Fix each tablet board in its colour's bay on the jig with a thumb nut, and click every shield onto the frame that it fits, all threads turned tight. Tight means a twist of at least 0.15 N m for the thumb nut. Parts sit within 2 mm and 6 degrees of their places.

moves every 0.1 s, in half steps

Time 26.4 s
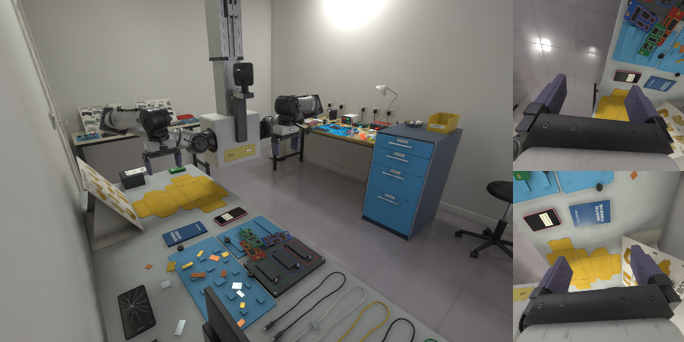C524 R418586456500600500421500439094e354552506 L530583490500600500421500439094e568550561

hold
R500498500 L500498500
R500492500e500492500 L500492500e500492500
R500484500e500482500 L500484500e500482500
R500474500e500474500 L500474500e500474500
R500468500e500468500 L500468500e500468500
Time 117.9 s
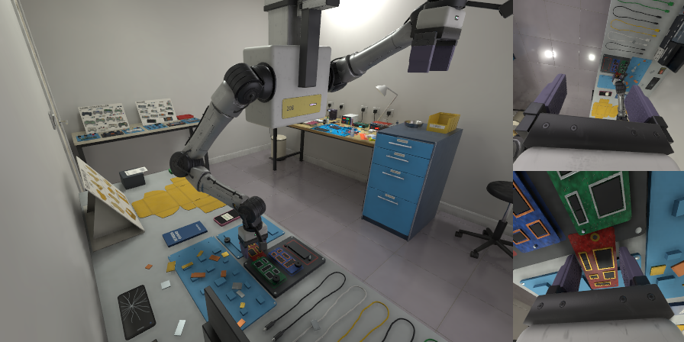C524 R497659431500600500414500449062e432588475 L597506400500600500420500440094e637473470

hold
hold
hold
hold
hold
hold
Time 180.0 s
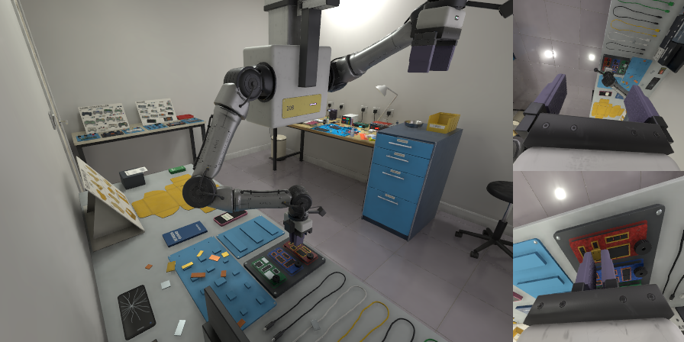C524 R536651433500600500557500418012e455592427 L598506400500600500420500440094e637473470

R501522501501486499500
R500508500
R500500500500500500500
hold
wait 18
R503504503
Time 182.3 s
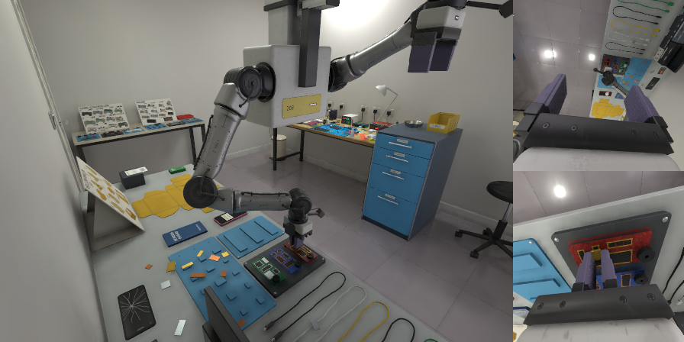C524 R536653433500600500560500420012e456593427 L597506400500600500420500440094e637473470

R506508506
R506510506499498501500
R503510503499498501510
R500506500500500500506
hold
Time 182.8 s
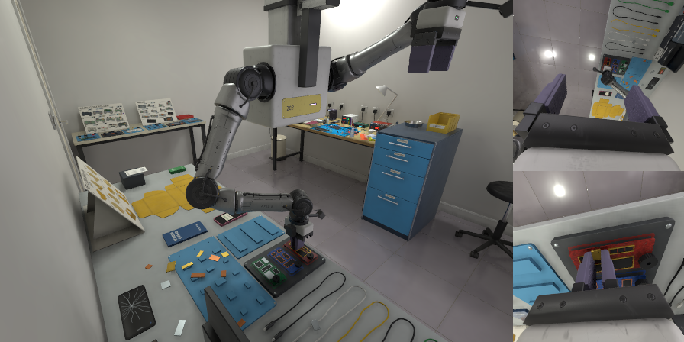C524 R537655434500600500561500420012e457594428 L597506400500600500420500440094e637473470

hold
hold
hold
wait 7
R501494499
R501490499500500500488
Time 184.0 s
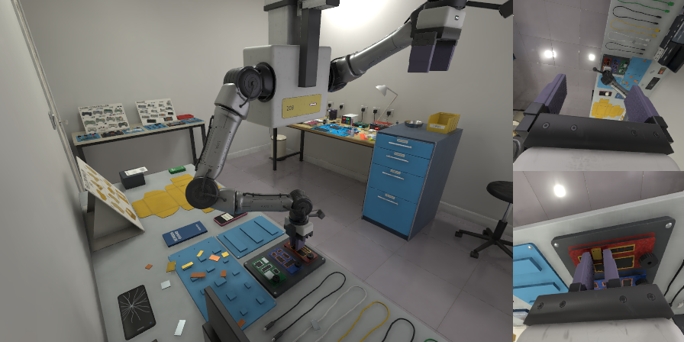C524 R537655434500600500561500420018e457593428 L597506400500600500420500440094e637473470

R500492500
hold
hold
R500500500
hold
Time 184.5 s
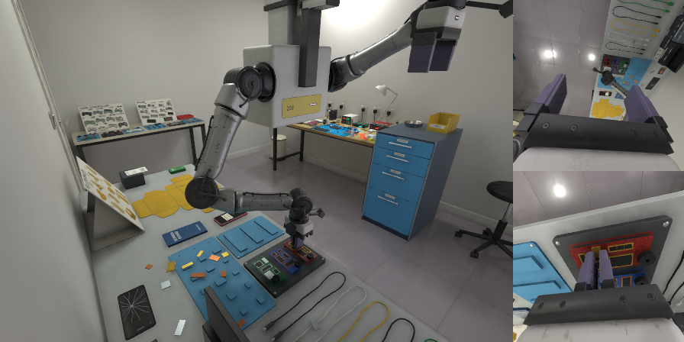C524 R537654434500600500561500420003e457593427 L597506400500600500420500440094e637473470

hold
hold
R501500501
R508500506
R515500513501502499500
R513502510
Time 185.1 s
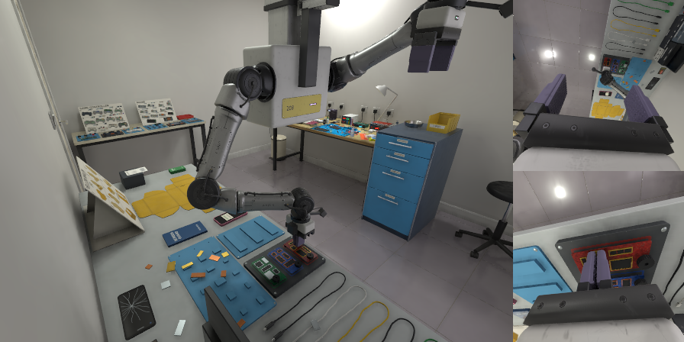C524 R539654435500600500560500420002e458594428 L598506400500600500420500440094e637473470

R504506504
R500506500
R500504500
R500502500
R499502499500498500500
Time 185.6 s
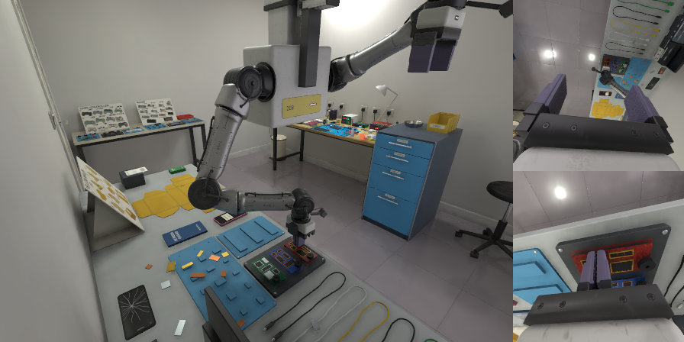C524 R539655435500600500560500420002e459595428 L597506400500600500420500440094e637473470

R497502497
R496502496500498500500
hold
R497504497
R499506501
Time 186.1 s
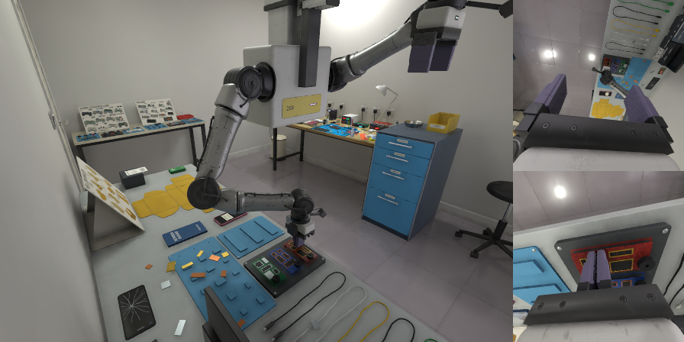C524 R539655435500600500561500421002e458594428 L597506400500600500420500440094e637473470

R500510500
R499512501
R499514501
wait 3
R499516501
R499518501
R499520501
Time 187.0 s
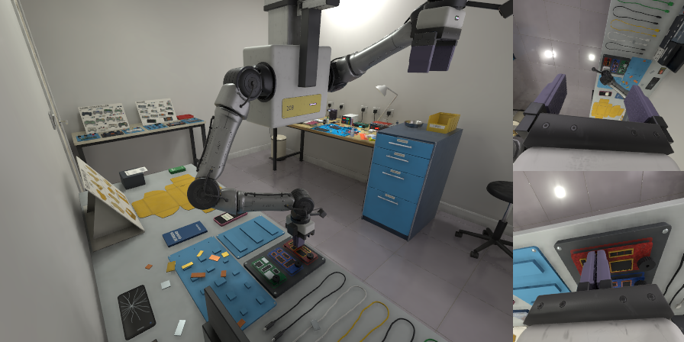C524 R539655435500600500561500421002e458594428 L597506400500600500420500440094e637473470

hold
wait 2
R499504501
R499488501500500500523
R500476500
R500470500
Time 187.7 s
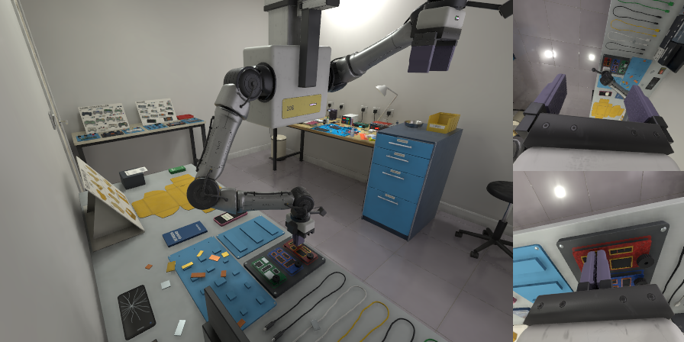C524 R538652435500600500561500421002e458594427 L597506400500600500420500440094e637473470

R500482500
hold
R500500500
hold
hold
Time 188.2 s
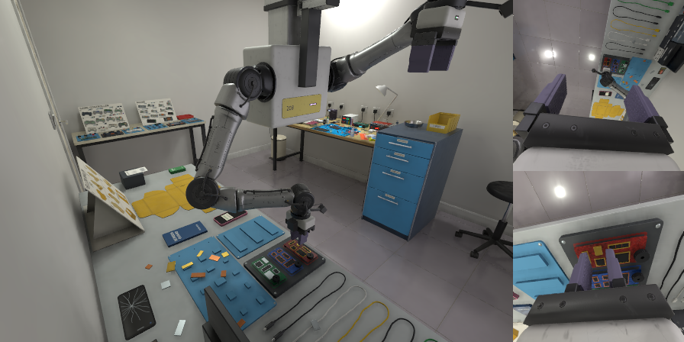C524 R539650435500600500561500421025e458593427 L597506400500600500420500440094e637473470

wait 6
R500500500500500500481
hold
hold
hold
hold
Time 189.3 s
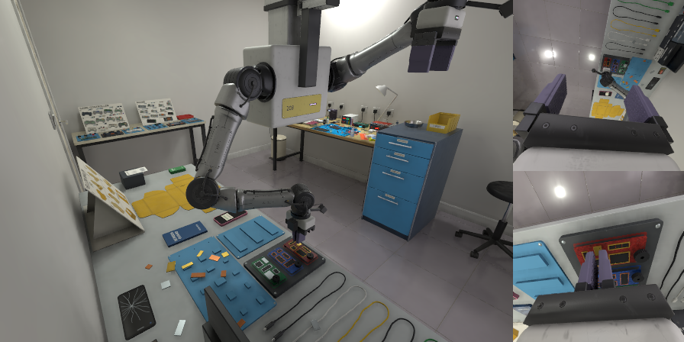C524 R539650435500600500561500421003e458593427 L597506400500600500420500440094e637473470

hold
R500504500
R501516501
R503526503500498500500
R503524503
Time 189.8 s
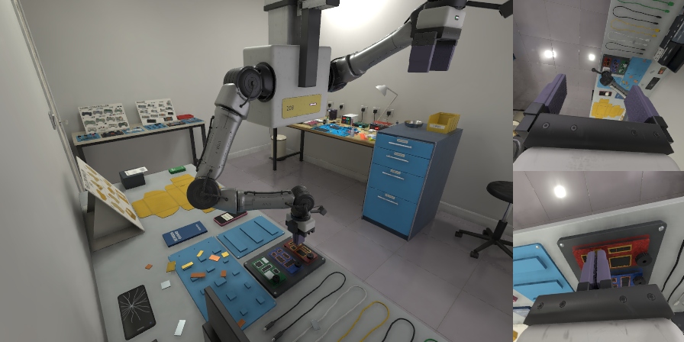C524 R539653435500600500561500421002e458594428 L597506400500600500420500440094e637473470

R501514501
R500506500
hold
hold
R499502499
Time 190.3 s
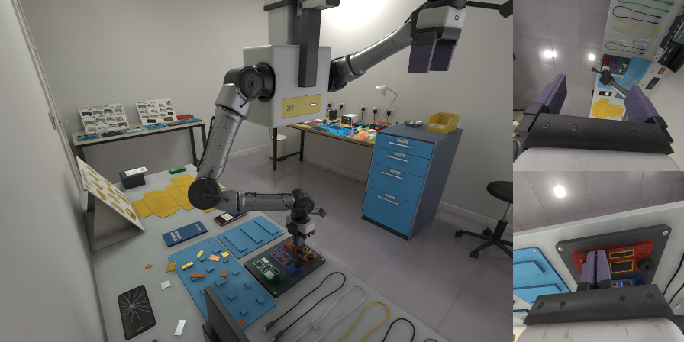C524 R539655435500600500562500421002e459594428 L597506400500600500420500440094e637473470

R497502497500502500500
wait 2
R500502500
R500504500
R500508500
R500510500
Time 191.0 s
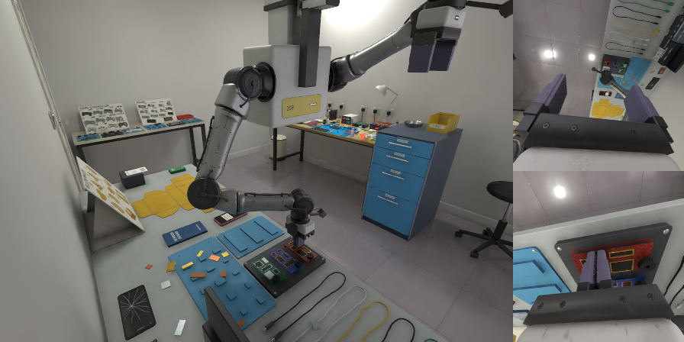C524 R539655435500600500561500421002e458594428 L597506400500600500420500440094e637473470

R500512500
hold
hold
hold
hold
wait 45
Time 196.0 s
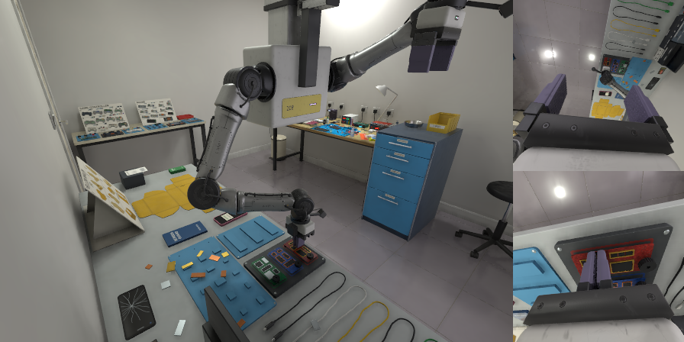C524 R539655435500600500561500421002e459594428 L597506400500600500420500440094e637473470

R501492499500500500529
R503476492
R513472471
R524482447
R531492434
